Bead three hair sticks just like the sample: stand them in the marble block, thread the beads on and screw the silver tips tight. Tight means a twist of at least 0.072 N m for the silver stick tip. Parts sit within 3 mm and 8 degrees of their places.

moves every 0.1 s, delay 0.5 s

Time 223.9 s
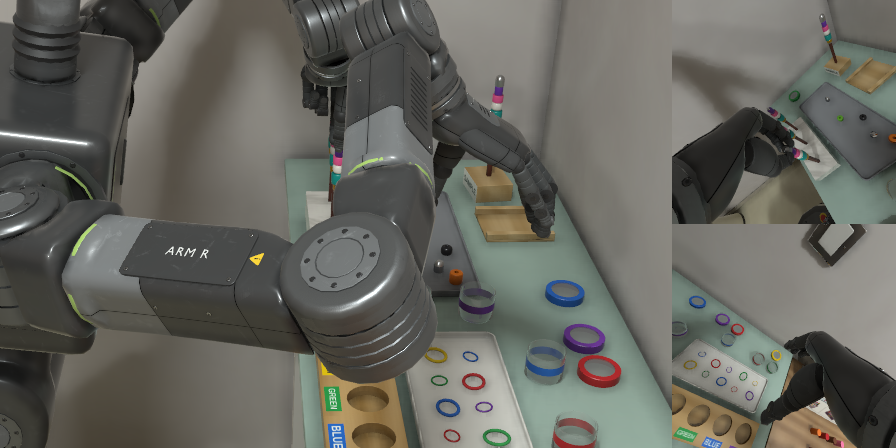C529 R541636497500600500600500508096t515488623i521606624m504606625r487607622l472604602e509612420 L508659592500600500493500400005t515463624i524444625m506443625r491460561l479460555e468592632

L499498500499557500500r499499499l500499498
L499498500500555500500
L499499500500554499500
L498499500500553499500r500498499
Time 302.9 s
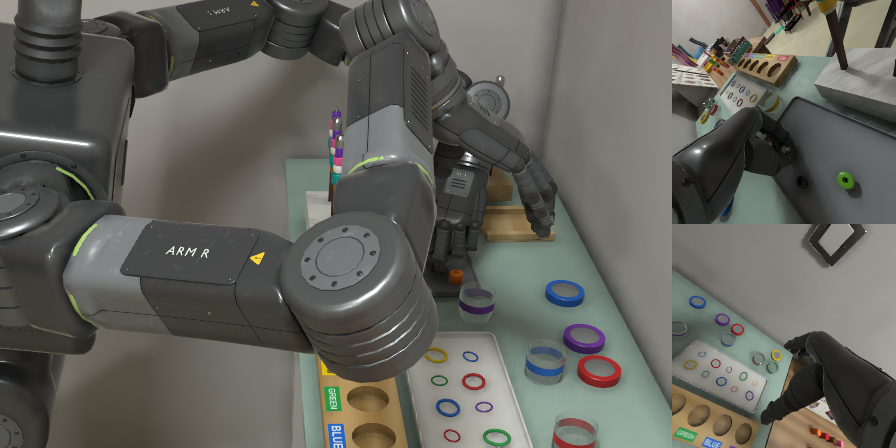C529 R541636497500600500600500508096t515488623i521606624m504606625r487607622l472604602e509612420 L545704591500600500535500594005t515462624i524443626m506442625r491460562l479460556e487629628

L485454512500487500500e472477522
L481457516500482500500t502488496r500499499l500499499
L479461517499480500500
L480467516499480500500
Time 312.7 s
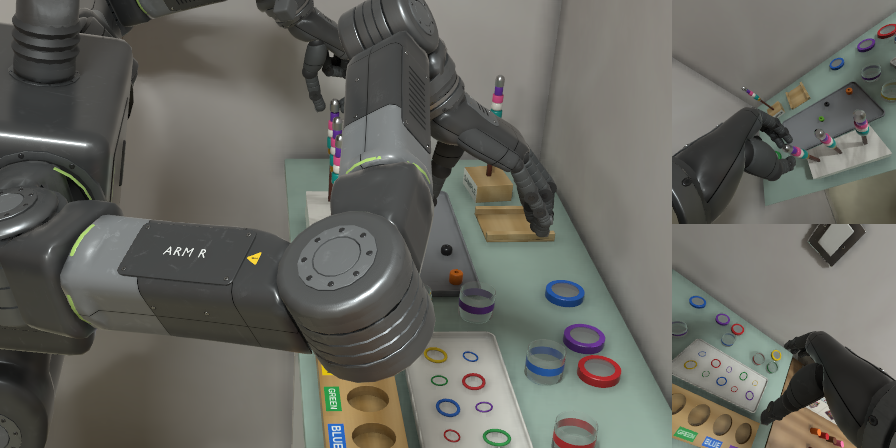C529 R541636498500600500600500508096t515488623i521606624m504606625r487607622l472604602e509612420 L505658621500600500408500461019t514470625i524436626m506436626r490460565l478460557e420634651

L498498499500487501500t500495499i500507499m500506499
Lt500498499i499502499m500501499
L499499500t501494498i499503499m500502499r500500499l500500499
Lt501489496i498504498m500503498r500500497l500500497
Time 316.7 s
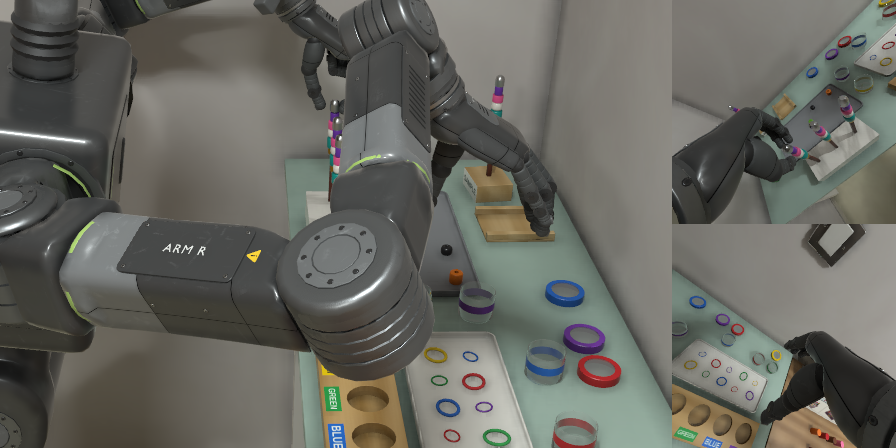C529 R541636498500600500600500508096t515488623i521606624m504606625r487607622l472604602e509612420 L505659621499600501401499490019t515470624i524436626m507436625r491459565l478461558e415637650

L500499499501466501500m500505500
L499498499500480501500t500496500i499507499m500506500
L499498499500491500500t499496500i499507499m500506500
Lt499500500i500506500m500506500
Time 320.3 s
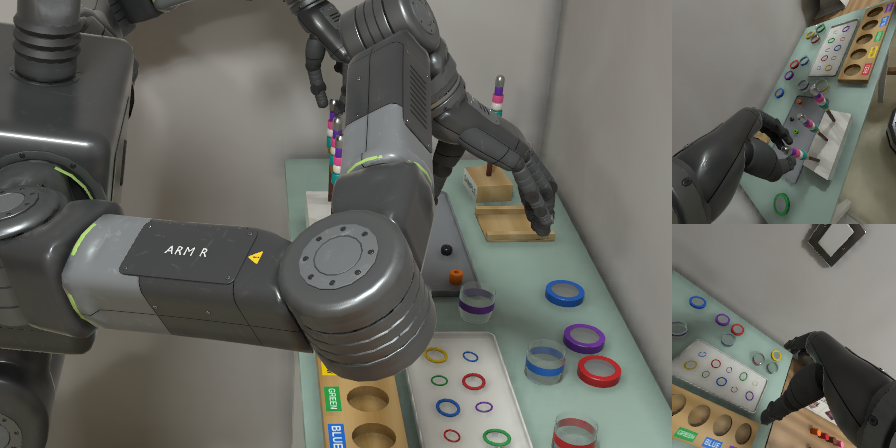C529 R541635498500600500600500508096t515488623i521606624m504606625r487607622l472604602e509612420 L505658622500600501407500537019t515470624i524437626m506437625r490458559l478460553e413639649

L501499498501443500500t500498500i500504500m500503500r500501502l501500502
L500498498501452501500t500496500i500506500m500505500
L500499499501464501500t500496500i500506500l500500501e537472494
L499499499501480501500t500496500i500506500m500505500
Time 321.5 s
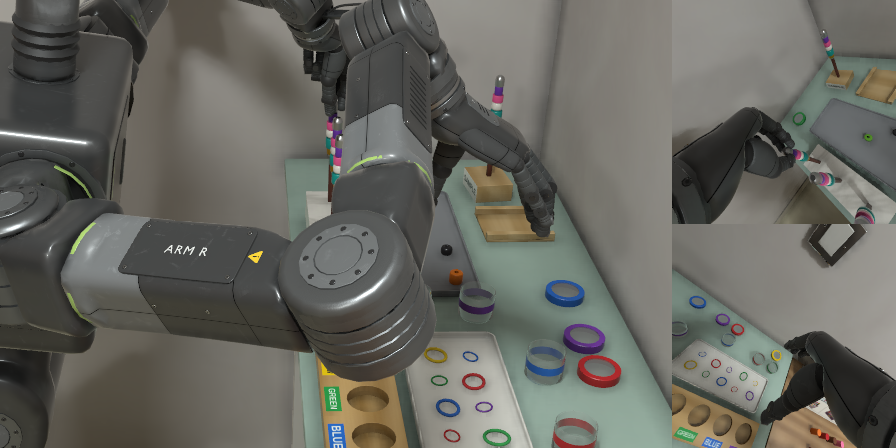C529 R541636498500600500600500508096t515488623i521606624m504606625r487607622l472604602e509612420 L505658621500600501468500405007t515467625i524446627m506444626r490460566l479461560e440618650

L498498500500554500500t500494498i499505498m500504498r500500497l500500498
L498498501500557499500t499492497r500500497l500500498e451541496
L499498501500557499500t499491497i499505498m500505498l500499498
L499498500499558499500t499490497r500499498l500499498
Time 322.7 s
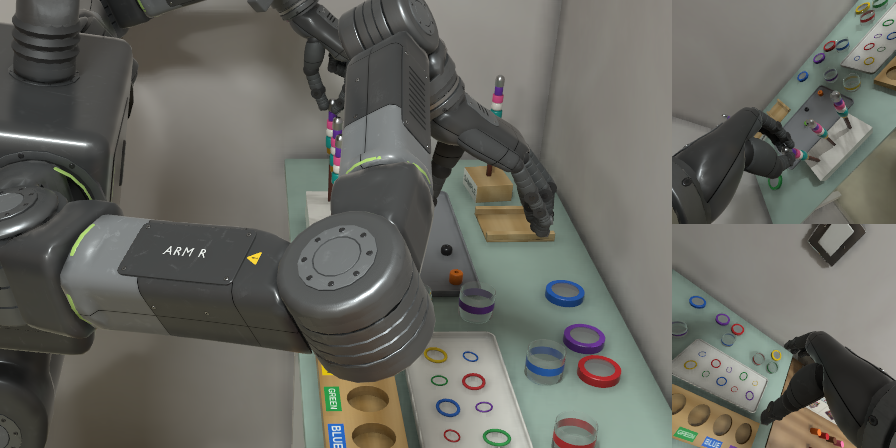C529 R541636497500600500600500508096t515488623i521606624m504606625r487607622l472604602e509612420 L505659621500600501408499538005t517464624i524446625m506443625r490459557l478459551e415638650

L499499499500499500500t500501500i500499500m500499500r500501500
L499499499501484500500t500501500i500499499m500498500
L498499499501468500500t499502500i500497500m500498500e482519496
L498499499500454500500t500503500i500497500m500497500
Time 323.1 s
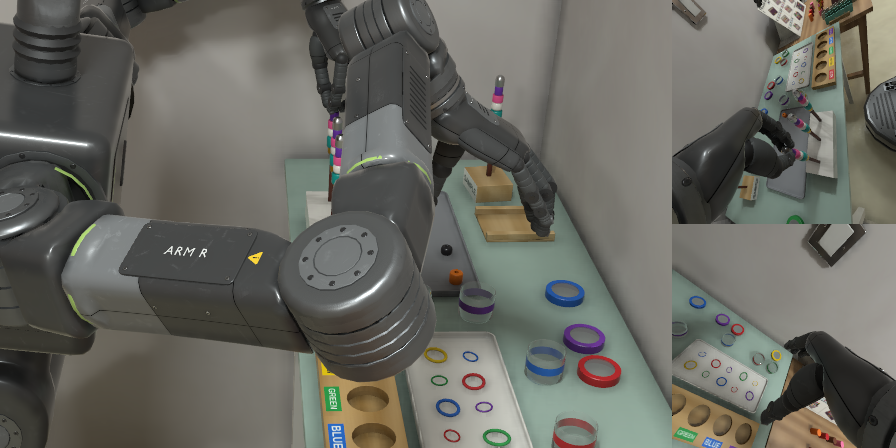C529 R541636498500600500600500508096t515488623i521606624m504606625r487607622l472604602e509612420 L505659622501600500449501586005t517464624i524446625m506443625r490458556l478458551e423631651

L499498498500445500500t499504500i500493500m500495500r500500502l501502502
L498499498500442500500i500494500r500501506l501503503
L499498497500443500500t499501500r500500505l500502505e493505498
L500499497500442499500t499500500r500500503
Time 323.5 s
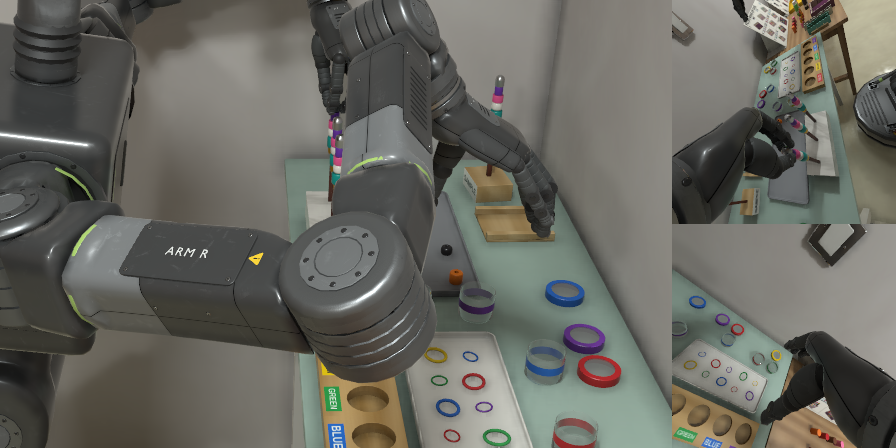C529 R541636498500600500600500508096t515488623i521606624m504606625r487607622l472604602e509612420 L505659622501600501444500583008t517466624i524445625m506441626r490459556l478458551e420634651

L501498498500442500500t499500500r500500502l500500503
L500499498500442500500r500500502
L501499498500442500500r500500502l501500502
L501499498501441500500r500500502
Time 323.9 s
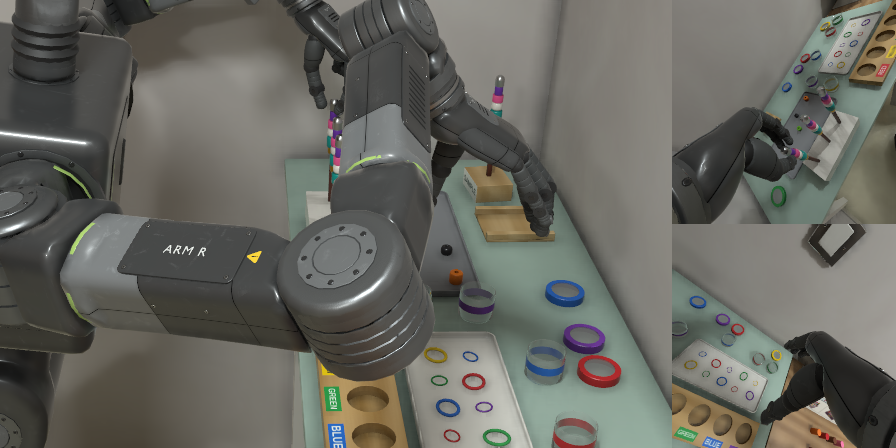C529 R541636498500600500600500508096t515488623i521606624m504606625r487607622l472604602e509612420 L505659621500600501403500525018t516470624i524438625m506436626r490460560l479461554e413639649

L501499498501444501500t500497500i500504500m500504500r500500502l500500502
L501499499501454501500t500495500i500506500m500506500e548468493
L500499499501466501500i500506500
L499498500501482501500t500496500i500506500m500506500
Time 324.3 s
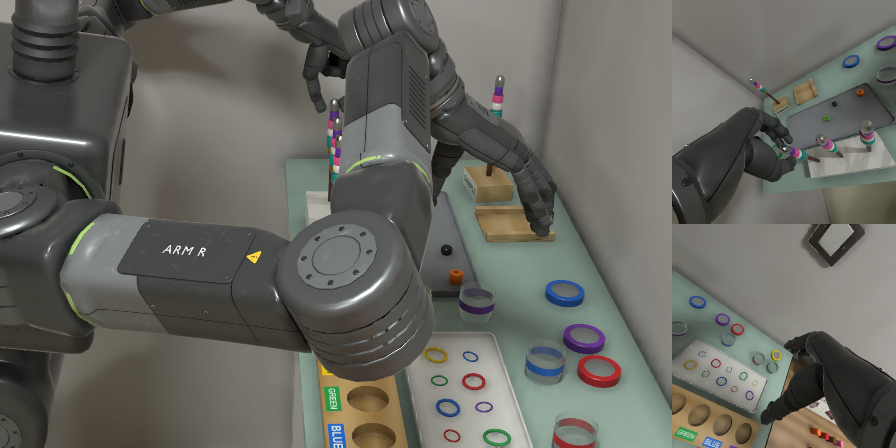C529 R541636498500600500600500508096t515488623i521606624m504606625r487607622l472604602e509612420 L505659621500600500414500450019t515470624i524437626m506436626r490459563l478461557e422631651

L498498499500493501500t499496500i500506500m500506500
Lt499501500i499506500m500501499
Lt500495498i499502499m500502498
Lt501490497i499502498m500504497r500500498l501499498
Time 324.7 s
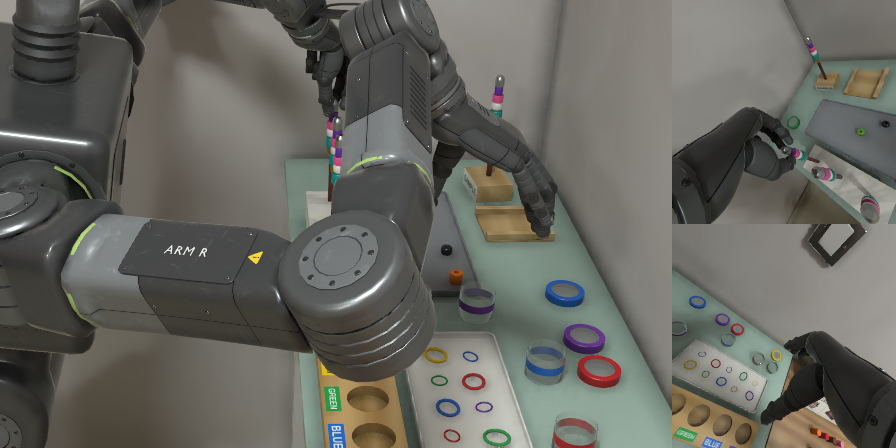C529 R541636498500600500600500508096t515488623i521606624m504606625r487607622l472604602e509612420 L505659621500600500466500406011t515467624i524441626m506440626r490459566l478461560e441618650

Li499500498r500500497
Li499502499m500505498l501499497
L499498499500505500500i499503499r500500497
L499498499500515500500r500500497l500500498
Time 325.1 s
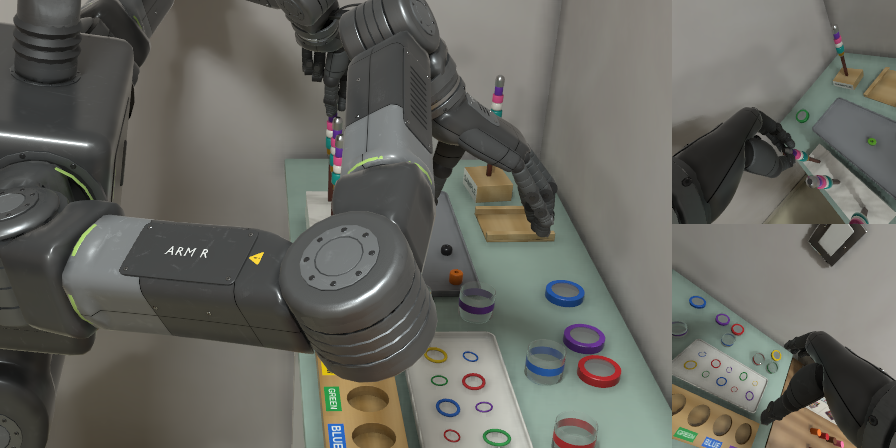C529 R541636498500600500600500508096t515488623i521606624m504606625r487607622l472604602e509612420 L505658621500600500476500403007t515467625i524447626m506443626r490459566l478461560e442617649

L499499499500528500500r500500497l500500498
L498499499500541500500
L498499500500550500500r500499497l500499498
L498499500500554499500t500490497i499504499m500506498l500499498
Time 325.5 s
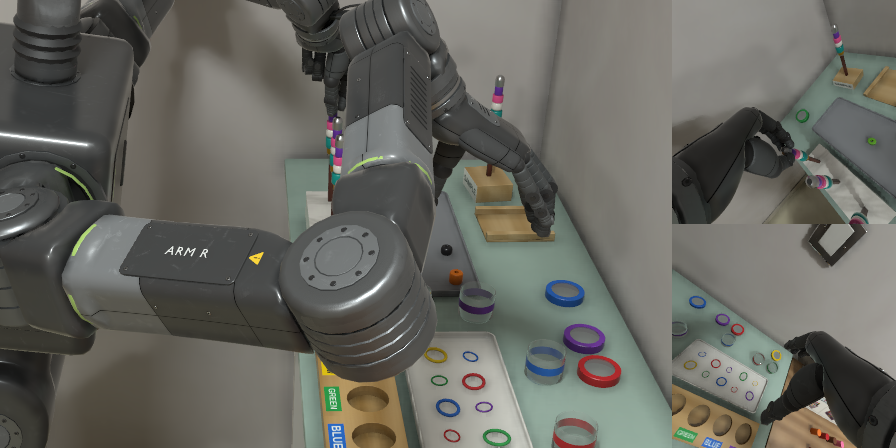C529 R541636498500600500600500508096t515488623i521606624m504606625r487607622l472604602e509612420 L505659621499600500476500403006t515465624i524446625m506442626r490459563l479460557e442618650

L498499500500554499500t499489496i499505498r500499497l500499498e454536496
L498499500500554499500i499506498l500499498
L499499500499554499500m499506497r499499498
L500499500499554500500e489514496
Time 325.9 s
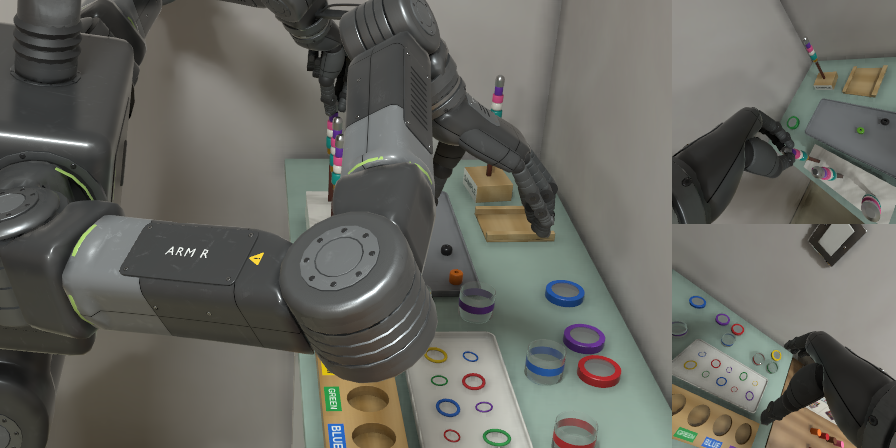C529 R541636498500600500600500508096t515488623i521606624m504606625r487607622l472604602e509612420 L505659621499600501438500421006t516465624i524446625m506443625r490459560l479460554e429627651

L500498500499555500500
L501498500499554499500
L500499500499554499500
L500499500500555499500
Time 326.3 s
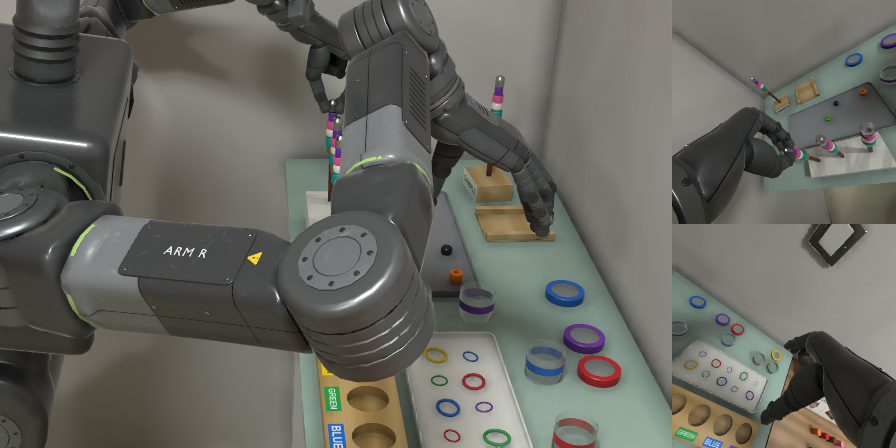C529 R541636498500600500600500508096t515488623i521606624m504606625r487607622l472604602e509612420 L505659621499600501403500474005t517464624i524446625m507443626r490458557l478459552e416636650

L501499499500550500500
L501498499500540500500
L500498499500527500500t499494498i499503499m500503499
L499499499500515500500t500499500i500501500m500501500
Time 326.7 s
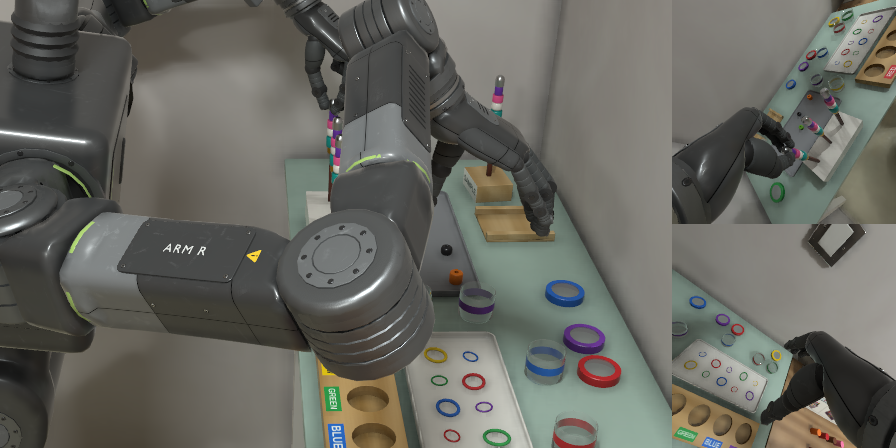C529 R541636498500600500600500508096t515488623i521606624m504606625r487607622l472604602e509612420 L505659621500600501415500553005t517464624i524446626m506444625r490458556l478458551e416637650

L499499499500502500500t500501500i500499500m500499500
L499499499500488500500t500501500i500498500m500498500
L498499499501474500500t500502500i500498500m500497500e481517498
L498499499501460500500t500502500i500497500m500497500
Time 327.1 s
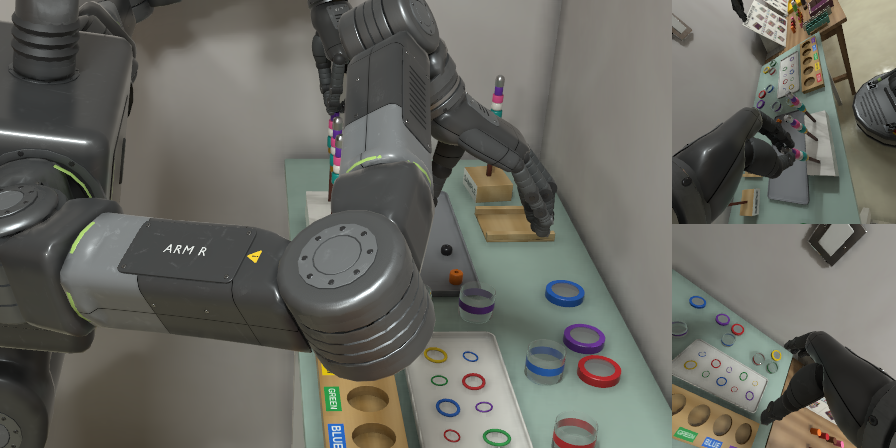C529 R541636498500600500600500508096t515488623i521606624m504606625r487607622l472604602e509612420 L505659621501600500462500592005t517464624i524446626m506444625r490458556l478458551e426628651

L498498499500451500500t499505500i500492500m500495500r500502502l500501501
L498498499500448499500t499503500r500502506l501502505e476523494
L498498498500447500500t499501500i500496500l500501503
L499498497500448499500l500501502
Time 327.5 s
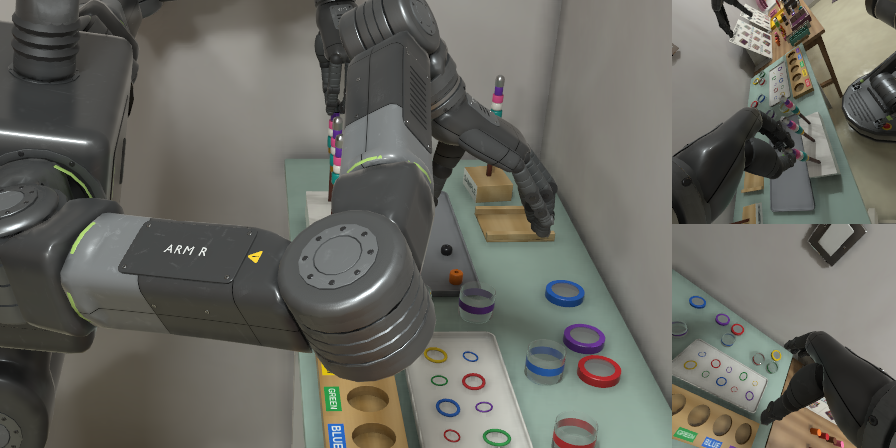C529 R541636498500600500600500508096t515488623i521606624m504606625r487607622l472604602e509612420 L505659621500600500460500592009t517467624i524444626m506442626r490458556l478458551e424630651

L500500498500447500500t499500500r500500502l501502503e498500500
L500499498500448500500r500500502
L501498498500447500500r500500502
L501498498500447500500r500500502l500500501
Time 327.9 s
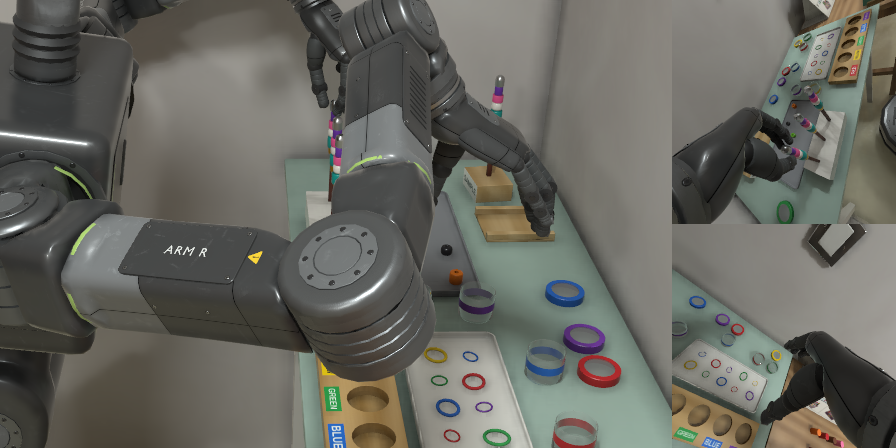C529 R541635498500600500600500508096t515488623i521606624m504606625r487607622l472604602e509612420 L505659622500600501413500549019t516470624i524436626m506437626r490460560l478460554e414639649

L501499498500447500500r500500502l500499501
L500499498500447500500r500500502
L500499498501451501500t500495500i500506500m501506500l500499501
L500499499501461501500e541472494
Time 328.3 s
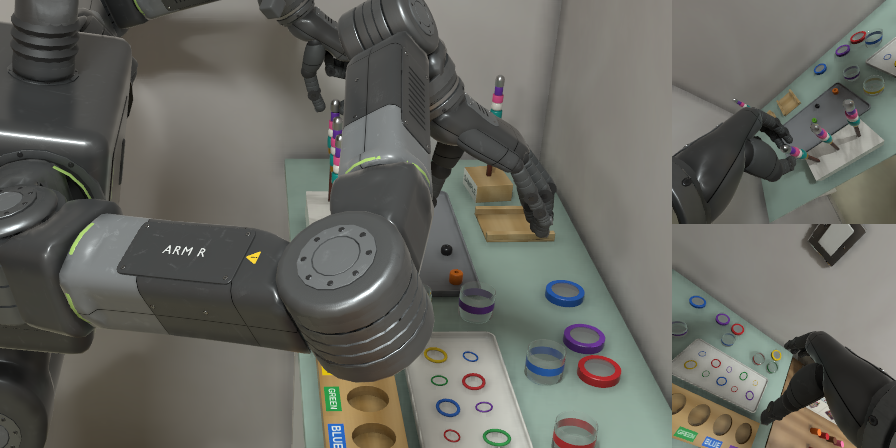C529 R541636497500600500600500508096t515488623i521606624m504606625r487607622l472604602e509612420 L505659621500600500402500480019t515470624i524436626m506436626r490460563l479462558e416636650

L500499499501474501500t500495500i499507499m500506499
L499498499500487501500t500496500i499507499m500506499
Lt500501500i500506500m500506500
Lt500497499i500501499m500500499
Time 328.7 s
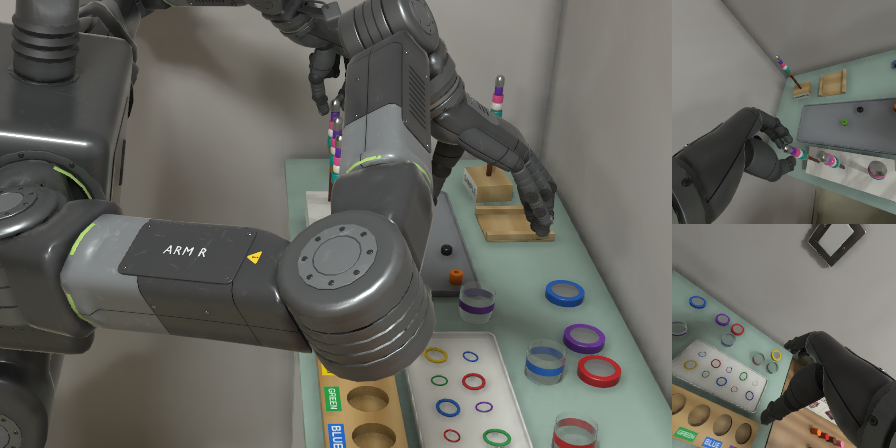C529 R541636498500600500600500508096t515488623i521606624m504606625r487607622l472604602e509612420 L505659621500600500432500426019t515470624i524436626m506436626r490460565l479461559e428627651

Lt501491497i499501498m499501498r500500499l501500499
Lt501486496i499502498m499502498r500500497l501500497
Li499505498m500504498
Lt501490497m500505498r500500497l501500497
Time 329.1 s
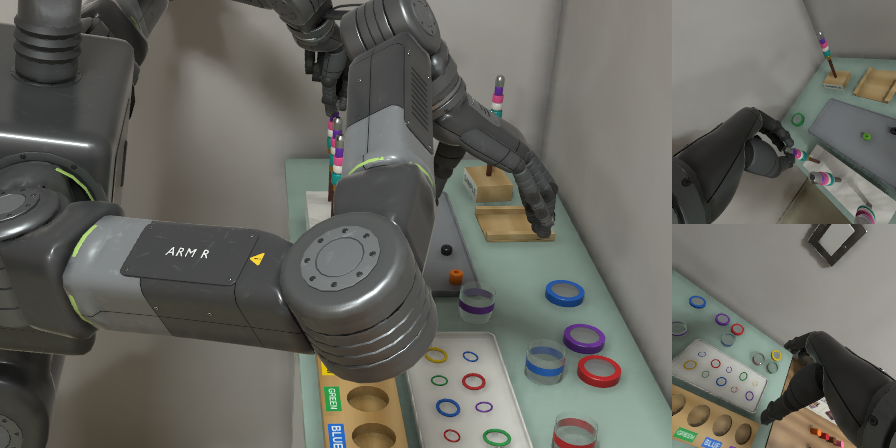C529 R541636498500600500600500508096t515488623i521606624m504606625r487607622l472604602e509612421 L505659621500600500466500406007t515466625i524444626m507444626r490460566l478461559e440619650

L499498499500505500500i498507498r500500497
L499498499500515500500i498506498l500500498
L499498500500528499500r500500497l500500498
L498499500500542499500
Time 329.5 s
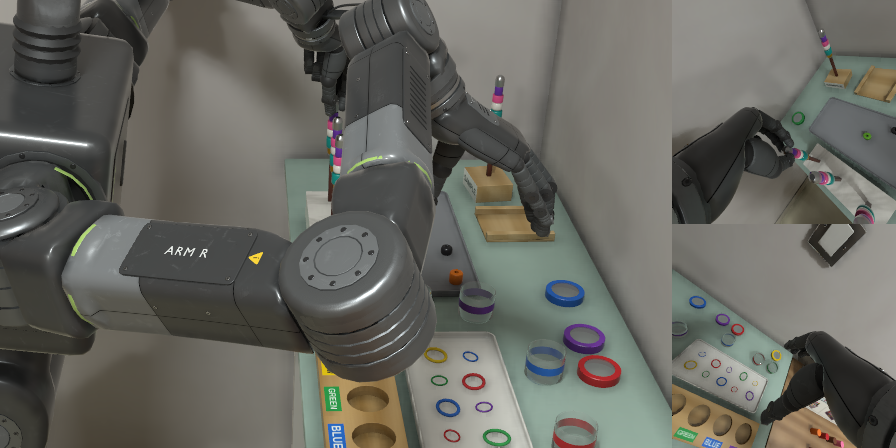C529 R541636498500600500600500508096t515488623i521606624m504606625r487607622l472604602e509612420 L505659621499600500466500406005t515464624i524443625m506443625r490460564l479461557e440619650

L498499500500552499500r500499497l500499498
L498499500500557500500
L498499500500558500500e460533494
L499499500500557499500r500499499l500499499
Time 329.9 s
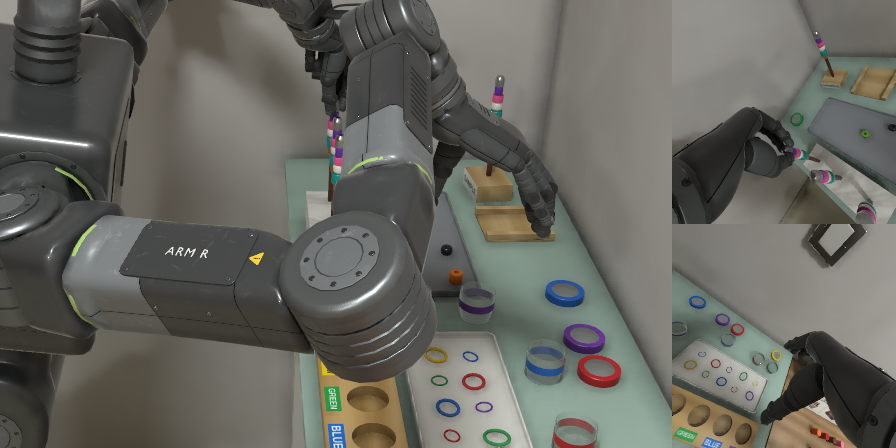C529 R541636498500600500600500508096t515488623i521606624m504606625r487607622l472604602e509612420 L505659621499600500454500411005t515464624i524444625m506444625r490460561l479461555e435622651

L500498500499557499500
L500499500499557499500e496505499
L500498500499557499500r500499499l500499499
L501498500499557499500
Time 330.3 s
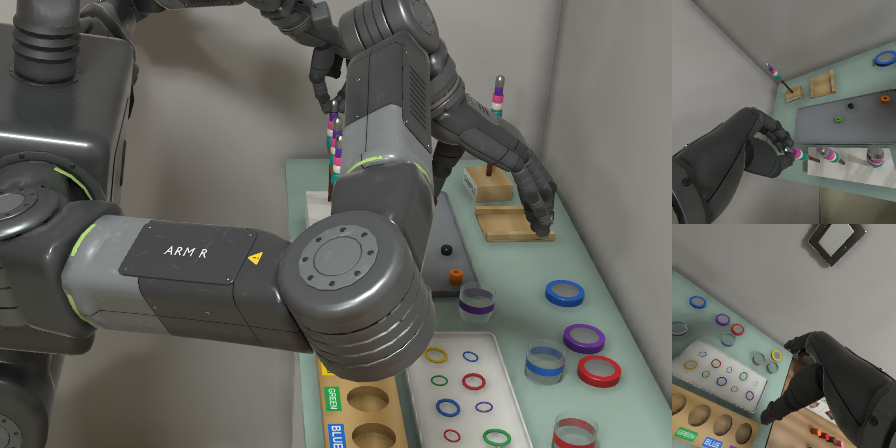C529 R541635498500600500600500508096t515488623i521606624m504606625r487607622l472604602e509612420 L505659621499600501408499460005t516464624i524444625m506444625r490459558l479460552e417635650

L501498500500552500500
L501498499500542500500
L500499498500529499500t500495498i499503499m500502499
L499499499500516499500t500499500i500501500m500501500
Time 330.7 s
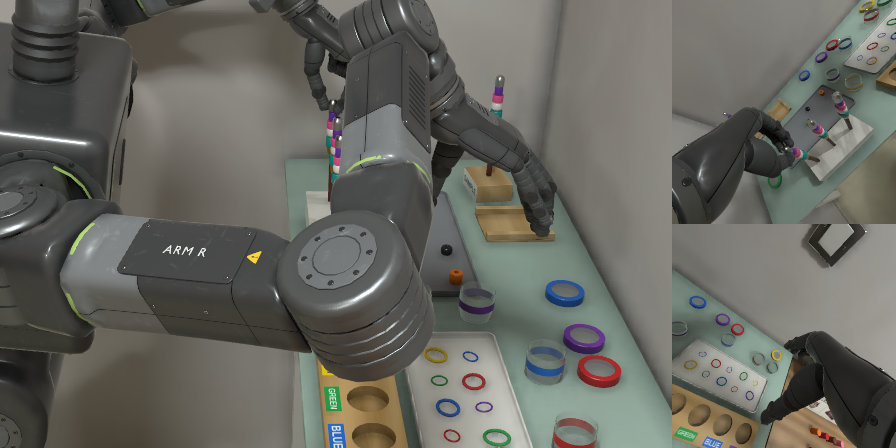C529 R541636498500600500600500508096t515488623i521606624m504606625r487607622l472604602e509612420 L505659621500600501407500536005t516464624i524444625m506444625r490459557l478459552e414638649

L498499499500501500500t500501500i500499500m500499500
L499498500500486500500t500501500i500498500m500498500
L499499499500470500500t500502500i500498500m500497500e482516497
L498499499501455500500t500502500i500497500m500497500
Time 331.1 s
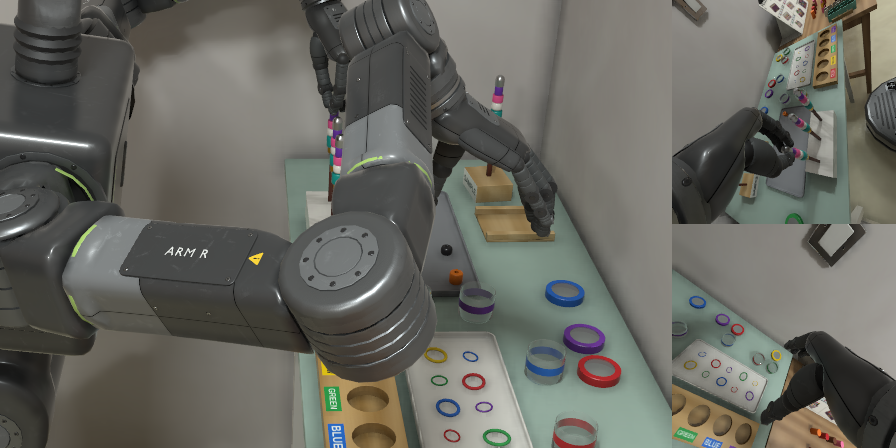C529 R541636498500600500600500508096t515488623i521606624m504606625r487607622l472604602e509612420 L505659621500600500447500585005t516464624i524444625m506444625r490458556l478458551e423631651

L498499498500445500500t500504500i500495500m500495500r500501502l500501501e477522494
L498498498500443500500r500502506l501503503
L499498497500442500500m500497500r500501506l501503504
L499499498500442500500l501501506e503496501
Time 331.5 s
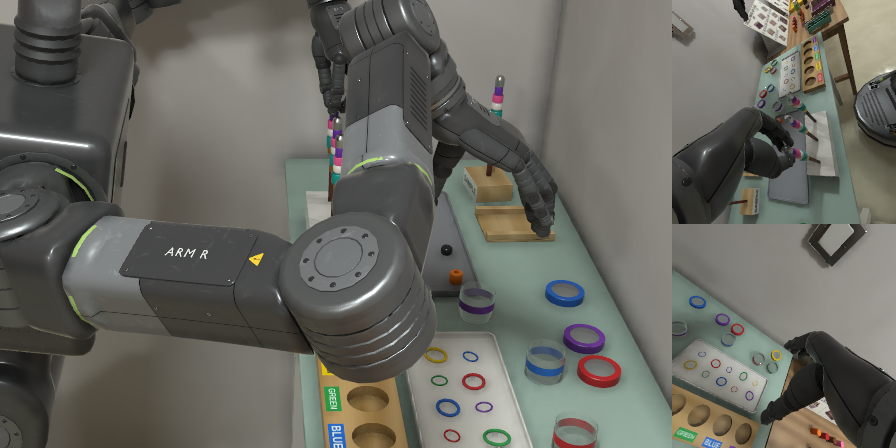C529 R541636498500600500600500508096t515488623i521606624m504606625r487607622l472604602e509612420 L505659621501600500448500586008t516466624i524442626m506443625r490458556l478458551e422632651

L500498498500442500500r500500502
L501498498500442500500r500500502l500500503
L501499498500440500500r500500502l500500502
L501499498501441500500r500500502
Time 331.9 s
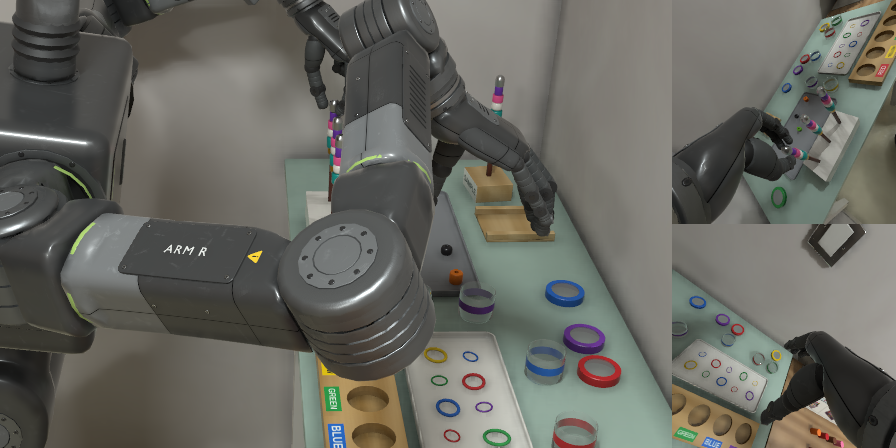C529 R541635498500600500600500508096t515488623i521606624m504606625r487607622l472604602e509612420 L505659621500600501403500526018t515470624i524437626m506437625r490460560l478460553e413639649

L501499499501444501500t500497500i500505500m500504500r500500502
L501499499501454501500t500495500i500506500m500505500
L500499499501467501500i500506500m500505500e534478493
L499499499501482501500t499496500i500506500m500505500
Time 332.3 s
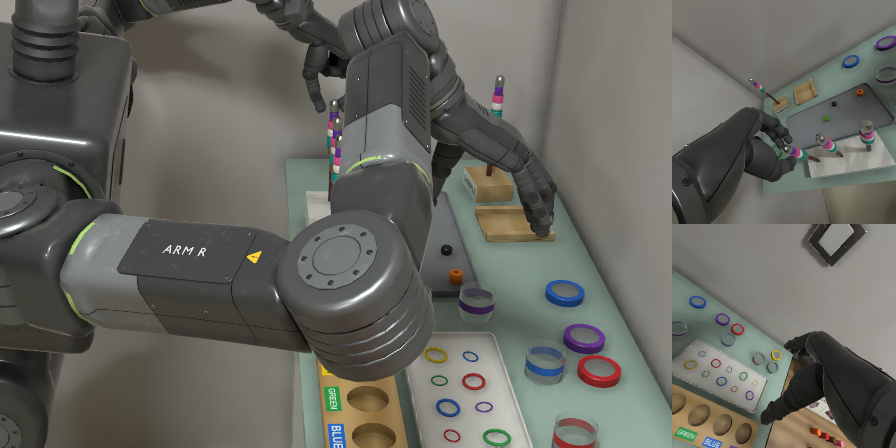C529 R541636498500600500600500508096t515488623i521606624m504606625r487607622l472604602e509612420 L505659621500600500414500449019t515470624i524436626m506437625r490460564l479461558e423631651

L498498499500493501500t499496500i500506500m500505500
L498498499t500501500i500507499m500501500
Lt501495499i499502499m500501499
Lt501490497i499502498m500503498r500500497l500500498
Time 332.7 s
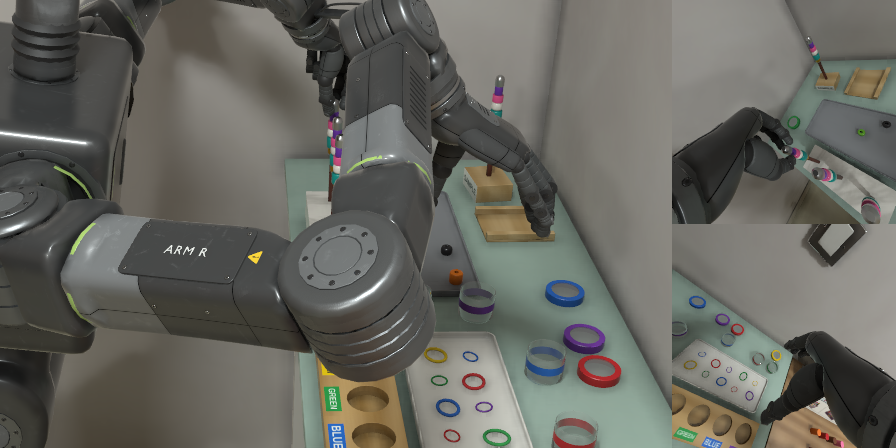C529 R541636498500600500600500508096t515488623i521606624m504606625r487607622l472604602e509612420 L505659621500600500466500406011t516467624i524441626m506440625r490460566l479461559e441619650

hold
Lt501490497i499505498m500504498r500500497l501500497
L499499499500504500500m500505498r500500497
L499499499500513500500l501499498
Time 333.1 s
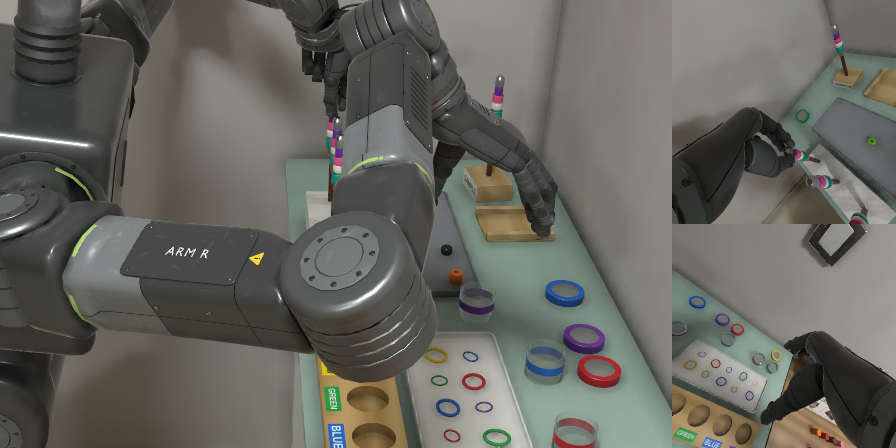C529 R541636498500600500600500508096t515488623i521606624m504606625r487607622l472604602e509612421 L505658621500600500476500403007t515467625i524446626m506443626r490460566l479461559e442618649

L498498499500526500500r500500497l500500498
L498498500500540499500i499506498l500500498
L498499500500550499500t501490497r499500497l500500498
L498498500500554499500t501489497i498506498m499505498l500499498
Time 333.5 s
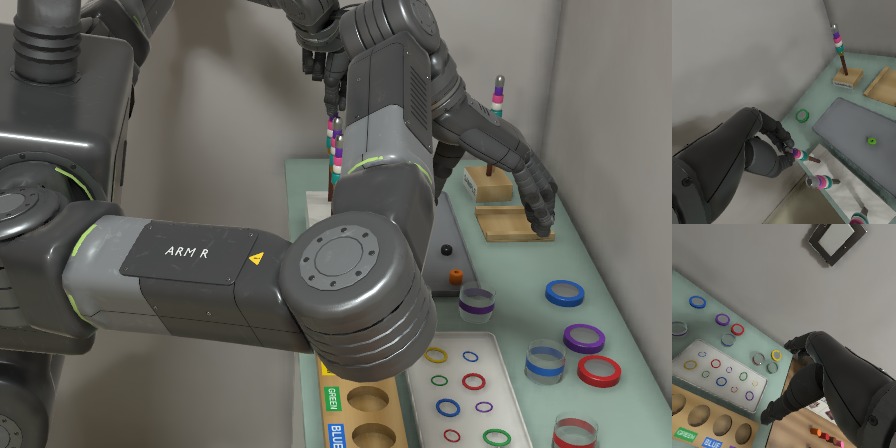C529 R541636498500600500600500508096t515488623i521606624m504606625r487607622l472604602e509612420 L505659621499600500476500403005t515465624i524445626m506443625r490460563l479461557e442618650

L498498500500556500500t501488496i498507498r500499498l500499498
L499498500500555499500e463532494
L500499500500556499500r500499499l500499499
L500499500499555499500r499499499l500499499
